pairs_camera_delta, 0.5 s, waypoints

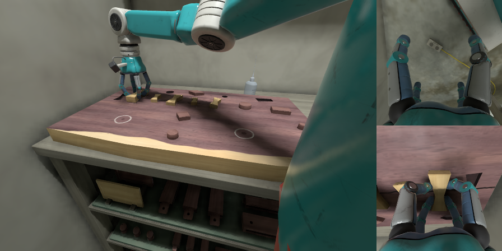R -185 -114 556, -1 86 51, -49 -45 75, 30, tips 0 -22 122, 24 0 122, 0 22 122, -22 0 122. L -205 775 -18, 0 86 50, 62 -40 68, 126, tips 0 73 123, 73 0 123, 0 -73 123, -73 0 123. Base. Head -52 30. Camera 1039, 0 -86 -50

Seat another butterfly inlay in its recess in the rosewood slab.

R: position x=+0 y=+7 z=+4 grip=-15 thumb thumb_x=+0 thumb_y=+8 thumb_z=-4 index index_x=-13 index_y=-1 index_z=-6 middle middle_x=+1 middle_y=-12 middle_z=-6 ring ring_x=+10 ring_y=-1 ring_z=-5 | L: position x=+0 y=+0 z=+0 rotation rx=+0.0 ry=+0.0 rz=+0.0 | base forward=+0 left=+0 turn_left=+0.0
